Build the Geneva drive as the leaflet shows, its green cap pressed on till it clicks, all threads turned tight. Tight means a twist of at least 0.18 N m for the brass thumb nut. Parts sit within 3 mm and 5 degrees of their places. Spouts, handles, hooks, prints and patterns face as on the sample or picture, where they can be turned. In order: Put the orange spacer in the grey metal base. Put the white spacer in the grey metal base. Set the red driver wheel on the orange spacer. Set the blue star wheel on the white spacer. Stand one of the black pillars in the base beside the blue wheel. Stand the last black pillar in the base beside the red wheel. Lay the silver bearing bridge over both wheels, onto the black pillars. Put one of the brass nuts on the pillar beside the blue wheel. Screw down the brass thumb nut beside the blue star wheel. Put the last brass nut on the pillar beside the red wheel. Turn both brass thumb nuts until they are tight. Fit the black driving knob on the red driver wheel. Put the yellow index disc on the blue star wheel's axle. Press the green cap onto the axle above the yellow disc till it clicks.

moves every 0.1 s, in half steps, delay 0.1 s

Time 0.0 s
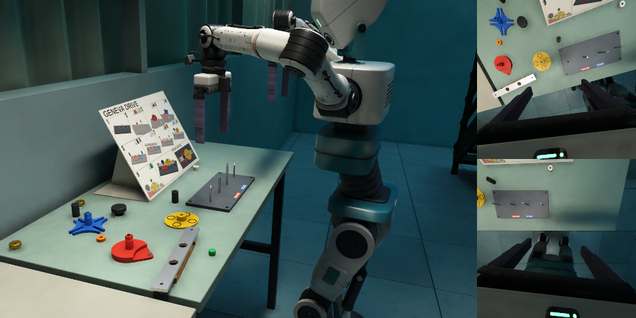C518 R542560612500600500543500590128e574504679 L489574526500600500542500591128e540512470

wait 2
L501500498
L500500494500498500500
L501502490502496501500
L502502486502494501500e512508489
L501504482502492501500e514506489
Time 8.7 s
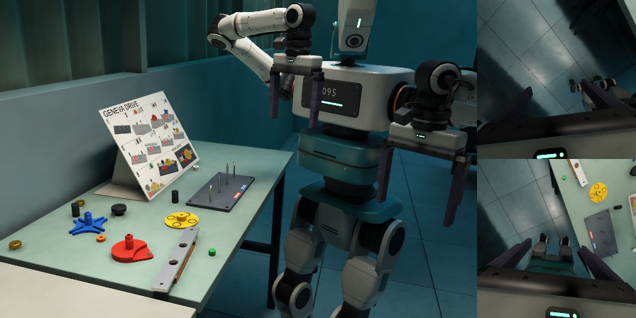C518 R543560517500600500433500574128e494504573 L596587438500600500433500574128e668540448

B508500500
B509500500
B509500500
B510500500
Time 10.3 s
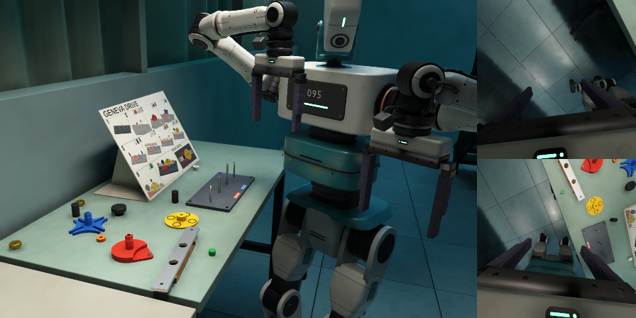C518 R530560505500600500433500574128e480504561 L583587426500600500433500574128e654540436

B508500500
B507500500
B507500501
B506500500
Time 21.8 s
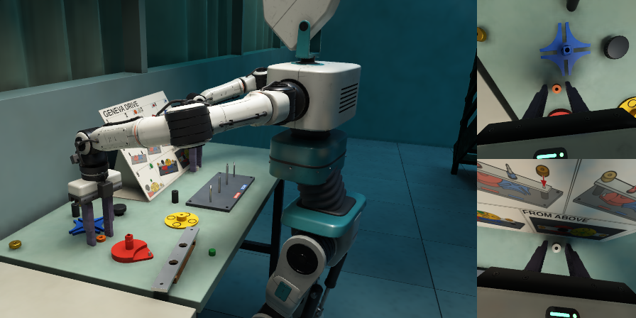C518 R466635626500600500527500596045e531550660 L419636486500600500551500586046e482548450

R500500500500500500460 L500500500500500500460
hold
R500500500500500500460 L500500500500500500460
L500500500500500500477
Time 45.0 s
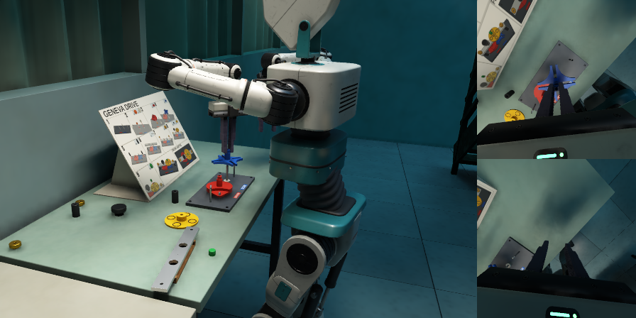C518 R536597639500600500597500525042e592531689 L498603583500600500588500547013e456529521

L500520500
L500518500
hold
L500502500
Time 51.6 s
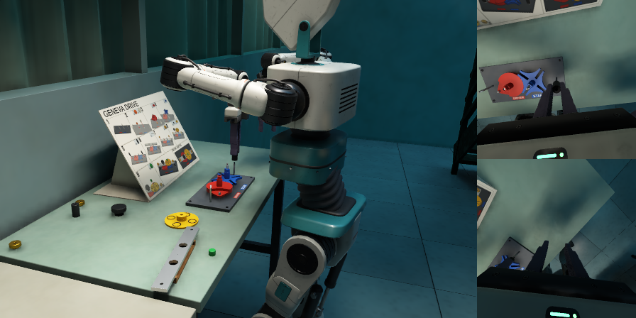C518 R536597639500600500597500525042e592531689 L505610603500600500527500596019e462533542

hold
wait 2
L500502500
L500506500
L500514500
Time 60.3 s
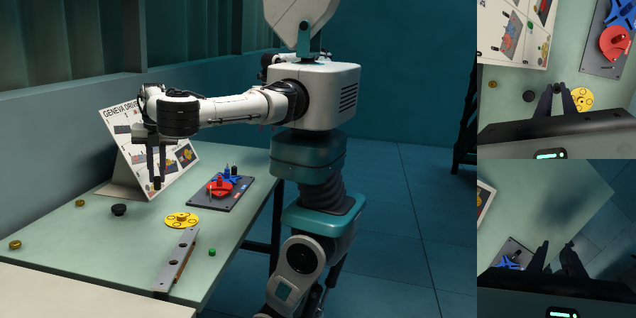C518 R536597639500600500597500525042e592531689 L450612537499599514600501500020e475544456

L614482528501574497500
L609484526501574497500
L590490523499564498500
L571496518499550498500
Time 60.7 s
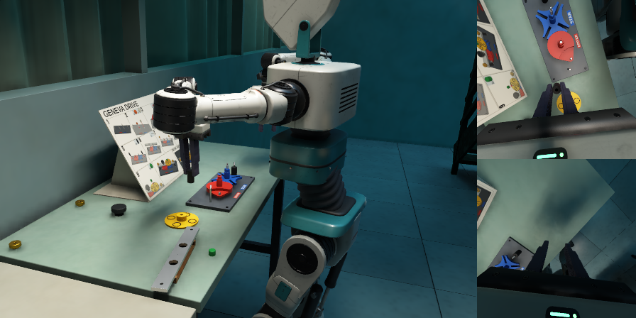C518 R536597639500600500597500525042e592531689 L475608542506599512585501447020e473542459

L550508514501528497500
L533518508
L516514504
hold
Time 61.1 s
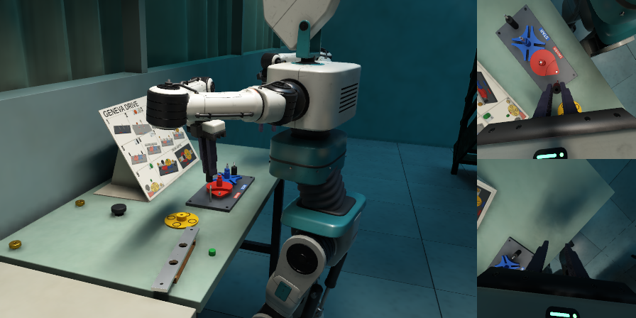C518 R536597639500600500597500525042e592531690 L487609545510599510570500428020e468542465

hold
hold
L499502498
L499506498
L500514500e500496500
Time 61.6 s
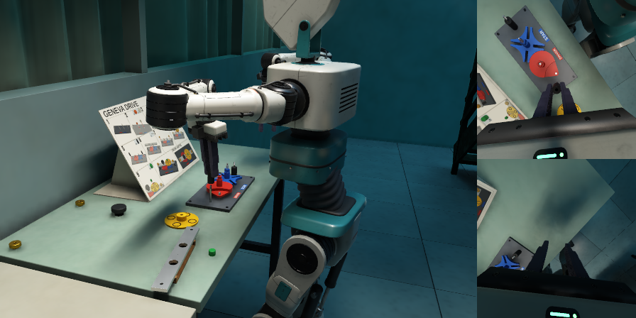C518 R536597639500600500597500525042e592531689 L488610546510599510570500428020e468542465

L500522500
L500524500
L500520500
L500512500
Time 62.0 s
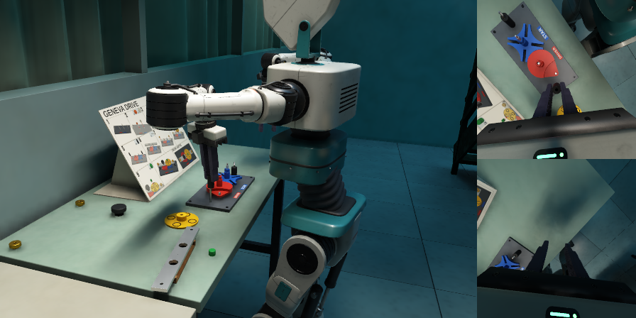C518 R536597639500600500597500525042e592531689 L488614545510599510570500428020e468543465

hold
L500500500
hold
L500502500
L500516500
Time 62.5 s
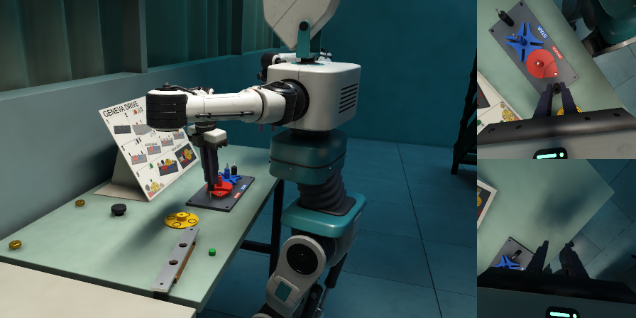C518 R536597639500600500597500525042e592531689 L488616546510599510570500428020e468543465

L500532500
L500540500
L500538500
L500530500
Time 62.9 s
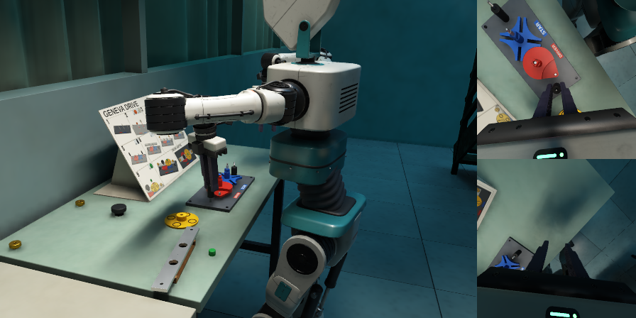C518 R536597639500600500597500525042e592531689 L488623546510599510570500428020e468545466

L500520500
L500510500
hold
hold
L500502500500500500512
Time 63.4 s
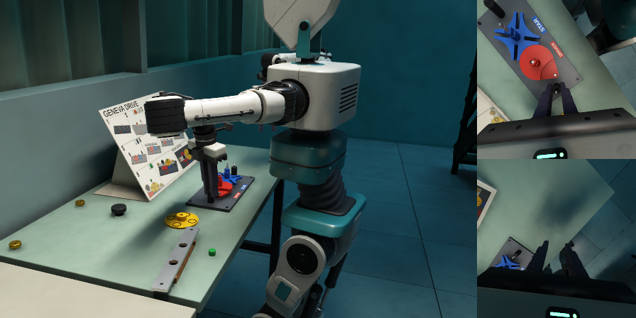C518 R536597639500600500597500525042e592531689 L488626546510599510570500428020e467547466

hold
hold
hold
L498478501
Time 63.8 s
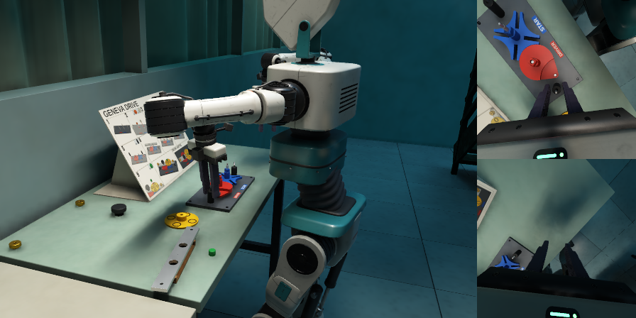C518 R536597639500600500597500525042e592531689 L488627546510599510570500428032e467547466

L497440502
L476422510497486502509
L439430522493460504500
L426456497491450505506e500474504
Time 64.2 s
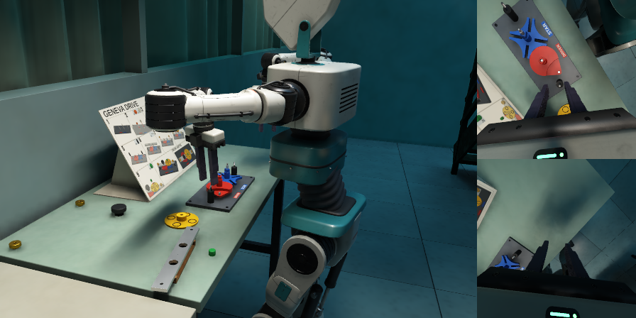C518 R536597639500600500597500525042e592531689 L483614547508599509576500435041e467544466

L443488439491454505500
L467508394493466504500
L488514374495478503500
L497514374497486502504
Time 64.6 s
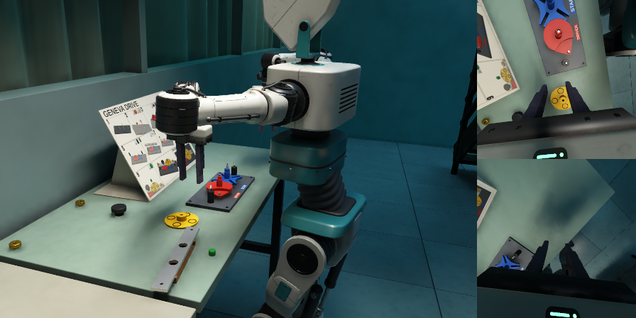C518 R536597639500600500597500525042e592531689 L472612528502600505593500463047e481545451

L500512374497488502500
L502512373495488503500
L503514372494488501500
L500514372496488500503e631524471
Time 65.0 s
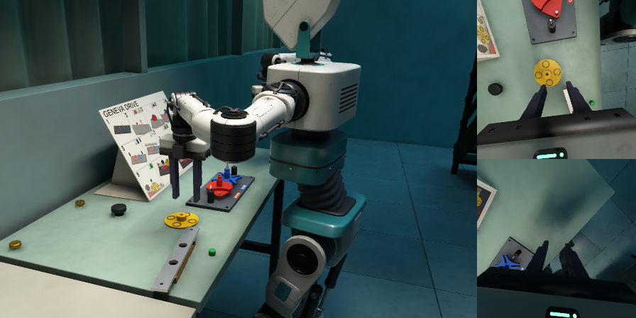C518 R536597639500600500597500525042e592531689 L473615504501600504596500471051e504550437

L499514373496488500500e624524482
L500516374496486500503e605512493
L500516374494484501500e589504501
L500520395494488501500e563500504
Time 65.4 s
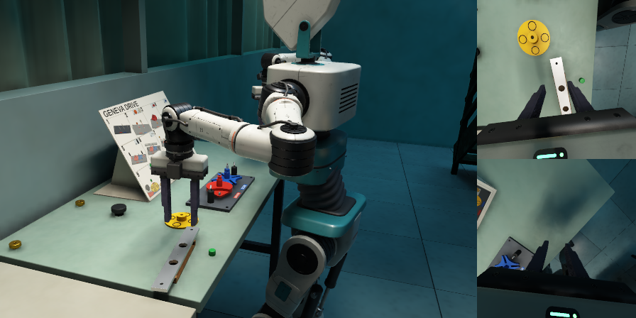C518 R536597639500600500597500525042e592531689 L473618476501600502598500482057e532554433

L499530428e537500504
L498530462
L498514485
hold
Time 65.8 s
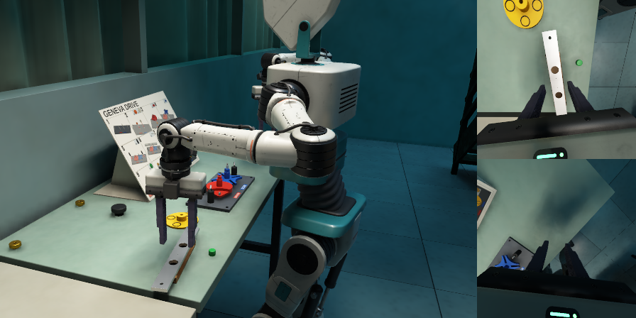C518 R536597639500600500597500525042e592531689 L473623463500600500599500485057e542554433

hold
L502518503
L502536503
L502540503
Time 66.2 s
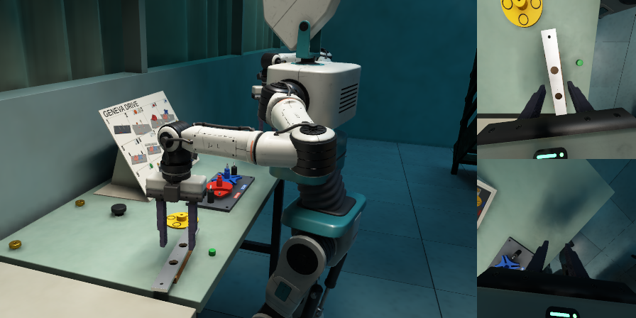C518 R536597639500600500597500525042e592531689 L473626463500600500599500485057e542554433

L501534502e498508501
L500524500
L500516500500500500460
L500508500500500500460
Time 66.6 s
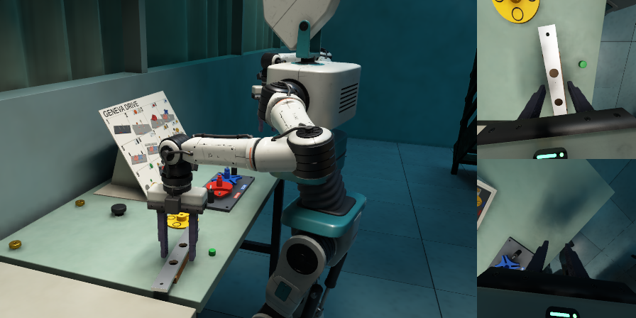C518 R536597639500600500597500525042e592531689 L473633463500600500599500485057e541555433

L500502500501500502460
L500500500
L500500500500500500460
L500500500499500498490
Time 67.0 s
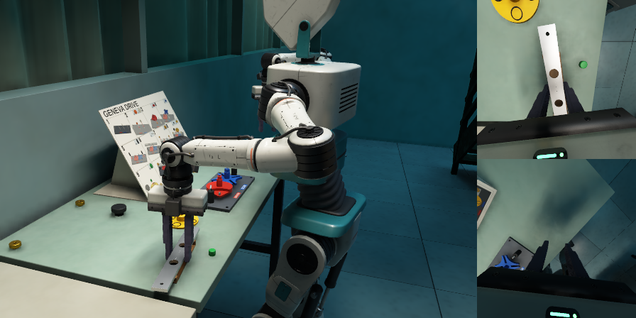C518 R536597639500600500597500525042e592531689 L473633463499600500599501485034e542555433

L499494503500500500490
L498472515500500500490
L494448534
L487444568500502500500e451500496
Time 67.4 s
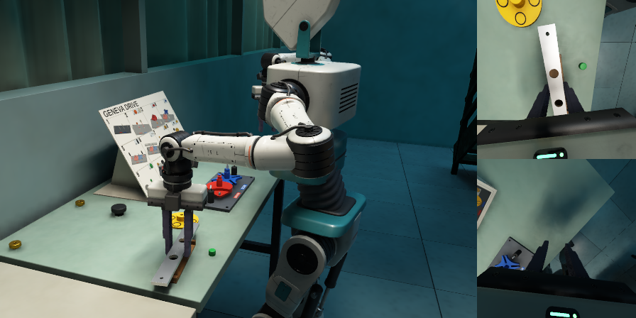C518 R536597639500600500597500525042e592531689 L473627467500600500599500485034e540554433

L482454599500504500500e419502497
L480464612500504500500e396494501
L480468614502504499500e380488513
L480468614502504499500e371484526
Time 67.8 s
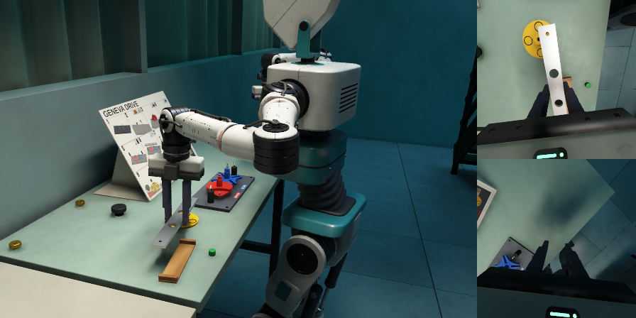C518 R536597639500600500597500525042e592531689 L469620487500600499598500483034e525554433

L480470614
L481470616503504501500
L481470616
L488470617502504499500
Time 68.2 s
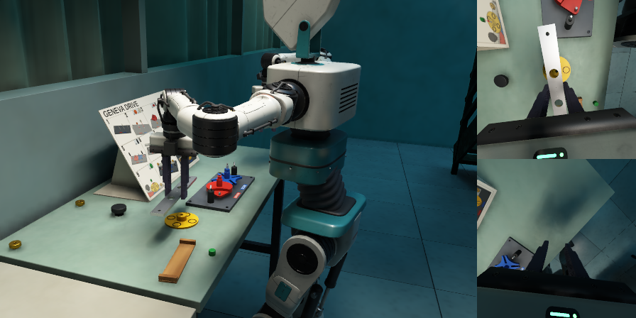C518 R536597639500600500597500525042e592531689 L465613513500600499598500480034e495548441

L501474618500504500500
L524482614501504502500e411464593
L546488608503506501500e427462597
L562492600502506499500e437470601
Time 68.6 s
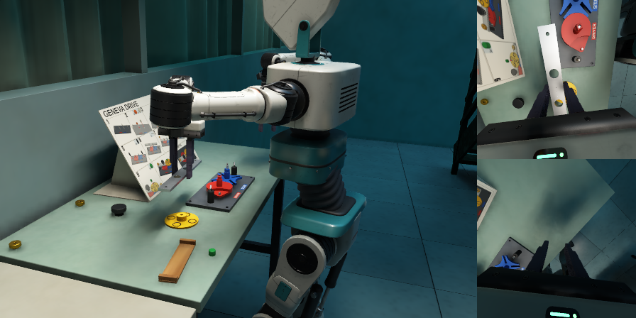C518 R536597639500600500597500525042e592531689 L469608541499600499597500476034e467538466

L575498595502504499500e444478610
L579500593502504499500e453478616
L578500591502506499500e464482626
L572504585502506499500e476488624
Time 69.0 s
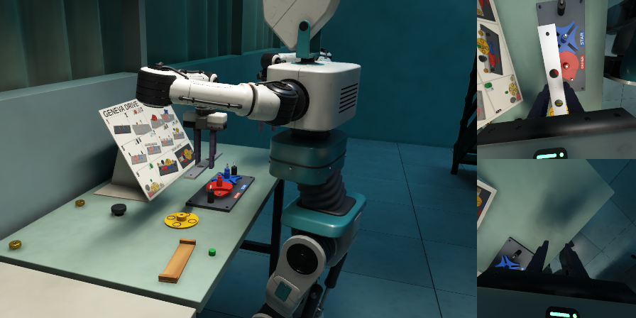C518 R536597639500600500597500525042e592531689 L483607559499600499597500474034e458534486

L563508574502506499500e487492608
L544516551e496500575
L525522530
L510514513
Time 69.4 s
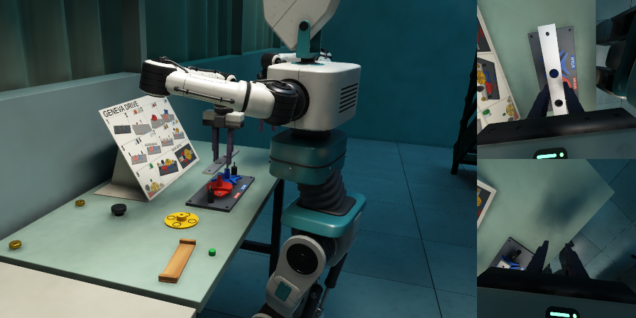C518 R536597639500600500597500525042e592531689 L495610573500600499596500471034e455532510

L501504502
hold
hold
L500502500
